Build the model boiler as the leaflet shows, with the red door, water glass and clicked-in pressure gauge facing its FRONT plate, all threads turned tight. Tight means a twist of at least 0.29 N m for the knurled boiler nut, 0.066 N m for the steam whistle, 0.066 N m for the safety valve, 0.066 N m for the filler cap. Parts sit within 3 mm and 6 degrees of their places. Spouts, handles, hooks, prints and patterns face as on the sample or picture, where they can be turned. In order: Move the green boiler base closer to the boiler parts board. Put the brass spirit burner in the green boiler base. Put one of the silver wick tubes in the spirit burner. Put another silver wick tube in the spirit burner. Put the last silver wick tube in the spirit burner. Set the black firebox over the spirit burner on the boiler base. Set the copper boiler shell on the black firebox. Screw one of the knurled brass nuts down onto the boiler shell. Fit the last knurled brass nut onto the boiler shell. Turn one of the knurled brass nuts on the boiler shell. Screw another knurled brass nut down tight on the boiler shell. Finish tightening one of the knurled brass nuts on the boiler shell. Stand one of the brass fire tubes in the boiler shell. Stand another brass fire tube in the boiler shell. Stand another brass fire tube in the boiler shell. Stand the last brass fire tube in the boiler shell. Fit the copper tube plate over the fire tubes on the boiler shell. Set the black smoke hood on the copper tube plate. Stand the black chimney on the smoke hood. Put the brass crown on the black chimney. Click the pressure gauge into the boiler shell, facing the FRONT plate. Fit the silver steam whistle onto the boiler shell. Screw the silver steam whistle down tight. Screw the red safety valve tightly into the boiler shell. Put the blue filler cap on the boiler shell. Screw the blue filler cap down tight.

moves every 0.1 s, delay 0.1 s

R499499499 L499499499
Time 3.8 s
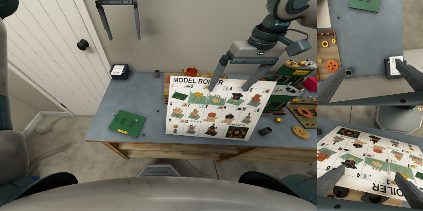C554 R571577328500600500400500499128e647524294 L459556395500600500400500499128e410502327

R499497499 L499497499
R499491499e499492502 L499491498e502494502
R499482499e499483502 L499482498e502485502
R499474499e499476502 L499473498e503477501
R499468498e498474502 L499468498e505475501
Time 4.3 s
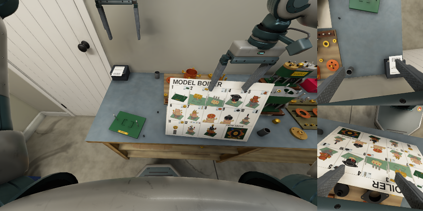C554 R571577328500600500400500499128e647524294 L459556395500600500400500499128e410502326

R499470498e499475502 L499470499e504476501
R499472499e499475502 L499473499e503477502
R499475499e499476502 L499476499e503477502
R499475499e499476502 L499476499e503478502
R499475499e499476502 L499475498e503478502
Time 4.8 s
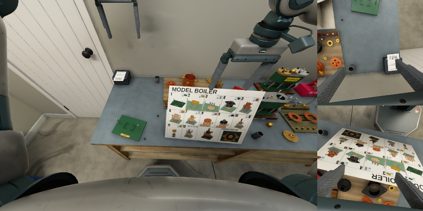C554 R571576328500600500400500499128e647524294 L459555395500600500400500499128e410503326

R499476498e499477502 L499476498e502478502
R499481498e500479502 L499481498e501480502
R499489499e500487502 L499489499e501488503
hold
hold
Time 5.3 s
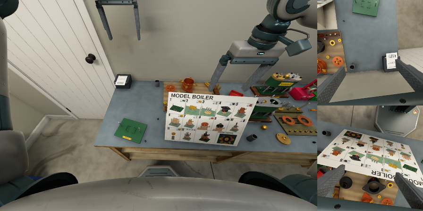C554 R571577328500600500400500499128e647524294 L459556395500600500400500499128e410503327

hold
hold
hold
hold
B498497505
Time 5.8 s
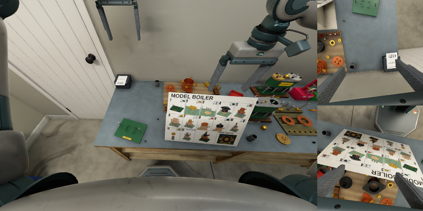C554 R571578328500600500400500499128e647524294 L459556395500600500400500499128e410503327

B495492514
B492487524
B489481533
B486475543
R501499498 B483470552
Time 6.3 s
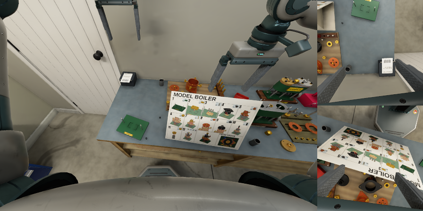C554 R571577328500600500400500499128e648524294 L459557395500600500400500499128e410502326

B481466559
B479462565
B478459571
B477457575
B476456577
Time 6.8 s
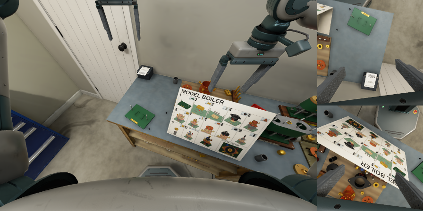C554 R571577328500600500400500499128e647524291 L459556395500600500400500499128e411503331

B476455578
B476455578
B477456577
B478458574
B479461569
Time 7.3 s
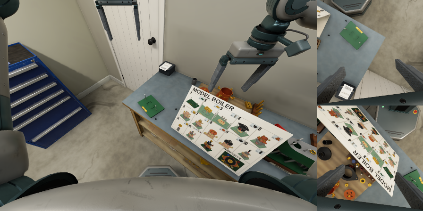C554 R571577328500600500400500499128e647524294 L459556395500600500400500499128e410503327

B480464563
B482468556
B484473548
B487478539
B490483530
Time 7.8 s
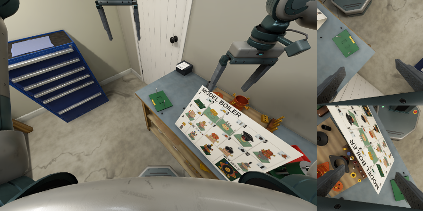C554 R571578328500600500400500499128e647524293 L459556395500600500400500499128e410503329

B494489520
B497495509
hold
hold
hold
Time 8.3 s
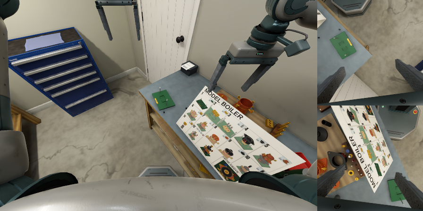C554 R571578328500600500400500499128e647524294 L459557395500600500400500499128e409503327

hold
hold
hold
hold
hold
R499490499 L496499496
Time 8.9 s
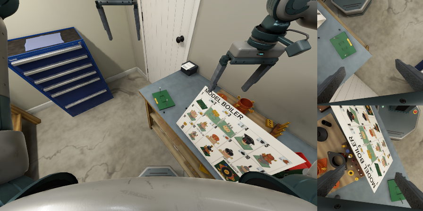C554 R571577328500600500400500499128e647524294 L459556395500600500400500499128e410503327

R499479499 L494499492500499500500
R497468500500501500500 L493499490
R493463503500503500496 L493499490
R487470509500506500500 L492499490500499500500
R481482516500510500492e481483517 L491499489
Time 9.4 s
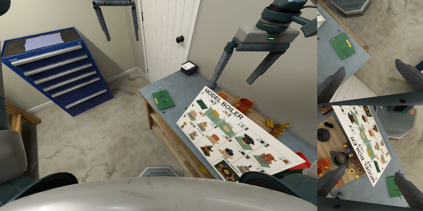C554 R570566329500600500400500502124e645520295 L457556392500600500400500498128e406502325

R473498523500514499500 L489500487500498500500
R467508530500518499494 L487500484
R463514533500520500500 L485499482500498500500
R461515535501521500495 L485499481500498499500
R461517534501522500500 L485499481500497499500
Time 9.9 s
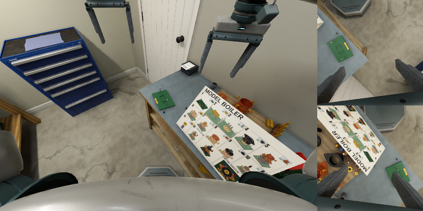C554 R557567342500600499404500527106e634514306 L452556386499600500400499496128e399501321

R461519535501522500494e463499531 L486499481
R462525534501521500500 L486499481499498500500
R464531534501520500495 L486499480499498500500
R467538531501519501500 L485499480500498500500
R470544528501517501497 L485499481500498500500e484498488
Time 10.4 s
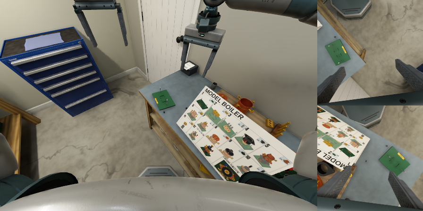C554 R540579358501600499418501557095e617515320 L446556378500600500400500492128e389501316

R472548525502516501500 L486499481500498500500
R474550524501515500496 L487499481499497500500
R475550524501515500500e470524521 L486498481
R475550524501514500496 L486499481500498500500
R474550523501514501500 L486499481500498500500
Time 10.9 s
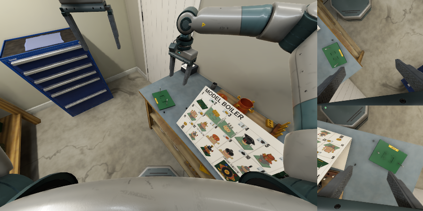C554 R528599369500600499434501575088e603525331 L440556370500600500401500488128e381500309

R474551522501514501495 L487499481500498500500
R475551523501515500500 L489499484500498500500
R476551524501515500497 L492499487
R476549523501514500500 L493499489499498500500
R479545521502512501500 L494499490
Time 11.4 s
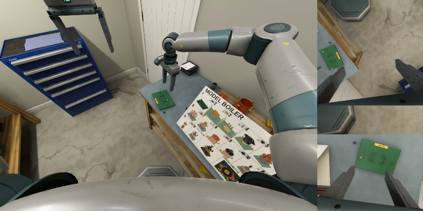C554 R515624381501600499455501589076e588538339 L434556363500600501401500486128e374502303

R485537514502509501500 L495499491
R492528508 L496499491500499501500
R497516503501502500500 L498498493
hold
L501499498500500500500
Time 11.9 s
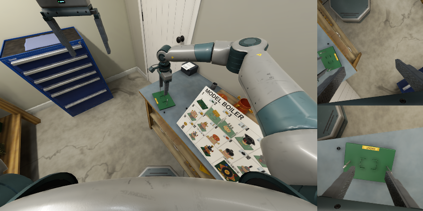C554 R509639387500600500464500593076e579549342 L431556359500600500401500484128e371502301

L501499499
hold
hold
hold
R502498498 L502498498
L502498497
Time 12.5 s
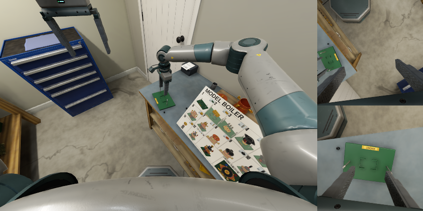C554 R509639387500600500464500593076e579549342 L431556359500600500401500484128e371502301

R502498498
L502498498
hold
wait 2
R502508498
R502518496
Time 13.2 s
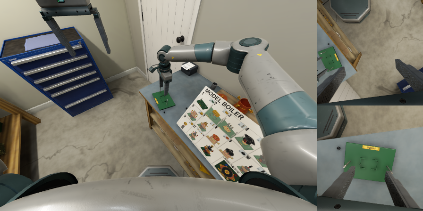C554 R510638386500600500464500593076e579549341 L431556359500600500401500484128e371502301

R502532496e496519500
R502539496e494523500
R502540497e492524500
R501534498
R501526499
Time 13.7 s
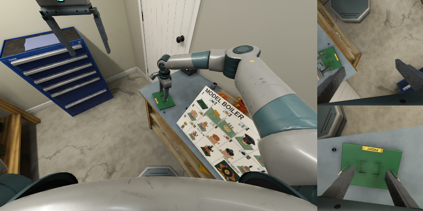C554 R510652385501600500464500593076e578556341 L431556359500600500401500484128e371502300

R501517499
R501509499
hold
hold
R501499499500500501460
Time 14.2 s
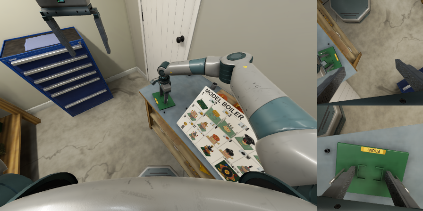C554 R510660385500600500464500593076e576561341 L431556359500600500401500484128e371502301

R501499499500500501460
R501499499500500500460
hold
hold
R501498499500500500460
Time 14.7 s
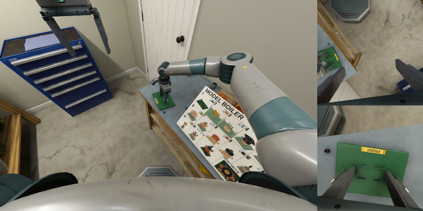C554 R510660385500600500464500593064e577562341 L431556359500600500401500484128e371502301

R501498499500500500490
R501498499500500500490
R501498499500500500490
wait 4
R502488500
R506476501500499500500
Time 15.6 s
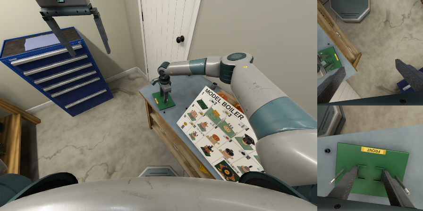C554 R510660385500600500464500593064e577562341 L431556359500600500401500484128e371502301

R517459503500498500500
R527444506501497500500
R537432507501496500500
R541433507500495500500
R545439509500494500500
